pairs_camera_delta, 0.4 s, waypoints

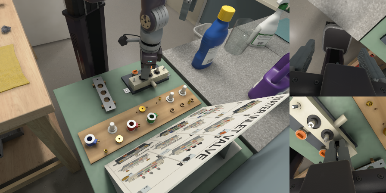R 0 -87 654, -12 60 79, 5 80 -60, 9. L 187 -371 749, -11 60 79, -49 66 -57, 94. Base. Camera 536, 11 -60 -79

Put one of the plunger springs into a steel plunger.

R: position x=+0 y=+1 z=+0 grip=+15 | L: position x=+0 y=+0 z=+0 rotation rx=-0.1 ry=+0.0 rz=+0.0 | base forward=+0 left=+0 turn_left=+0.0
